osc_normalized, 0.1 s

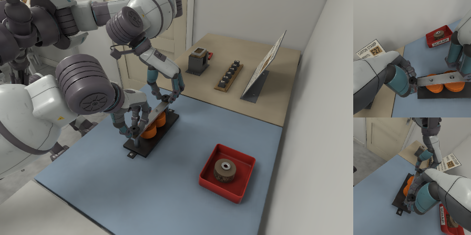R 703 -93 948, -1 -1 -100, -1 100 0, 23, tips 20 37 152, 34 80 155, 9 81 154. L 702 89 947, -1 1 -100, -94 -35 0, 23, tips 21 -36 153, 34 -80 155, 9 -79 154. Base. Camera 1019 -400 1373, -36 65 -67, 87 49 0

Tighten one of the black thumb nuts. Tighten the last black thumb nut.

[0.000, 0.000, 0.000, 0.001, 0.001, -0.256, 0.87, 0.004, 0.015, -0.003, -0.003, -0.011, -0.004, 0.000, -0.007, -0.001, 0.000, 0.000, 0.000, 0.002, 0.000, -0.259, 0.88, -0.001, -0.013, -0.003, 0.000, 0.012, -0.001, 0.000, 0.000, 0.000, 0.000, 0.000, 0.000]
